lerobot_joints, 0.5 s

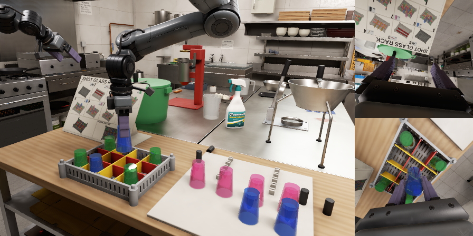R joints 55 29 -109 118 -71 -43 46, 213 -110 1019, 0 0 -100, -76 -65 0, 42. L joints -28 56 -2 138 -12 -53 66, 423 309 1216, 77 0 -64, 0 100 0, 94. Torso joints 716. Base. Camera -406 -550 1307, 88 36 -31, 38 -92 3
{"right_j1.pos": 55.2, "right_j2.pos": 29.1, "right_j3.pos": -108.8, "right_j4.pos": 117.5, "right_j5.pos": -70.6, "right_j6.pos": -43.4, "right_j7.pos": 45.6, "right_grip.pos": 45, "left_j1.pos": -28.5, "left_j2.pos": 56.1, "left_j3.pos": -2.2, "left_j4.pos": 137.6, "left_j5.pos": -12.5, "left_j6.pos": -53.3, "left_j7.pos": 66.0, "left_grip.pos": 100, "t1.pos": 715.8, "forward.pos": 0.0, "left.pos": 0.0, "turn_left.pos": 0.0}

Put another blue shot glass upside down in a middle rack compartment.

{"right_j1.pos": 60.7, "right_j2.pos": 14.3, "right_j3.pos": -113.3, "right_j4.pos": 110.6, "right_j5.pos": -70.9, "right_j6.pos": -37.4, "right_j7.pos": 55.5, "right_grip.pos": 30, "left_j1.pos": -28.5, "left_j2.pos": 56.2, "left_j3.pos": -2.0, "left_j4.pos": 137.6, "left_j5.pos": -12.7, "left_j6.pos": -53.2, "left_j7.pos": 66.3, "left_grip.pos": 100, "t1.pos": 715.3, "forward.pos": -0.2, "left.pos": 0.1, "turn_left.pos": 0.0}
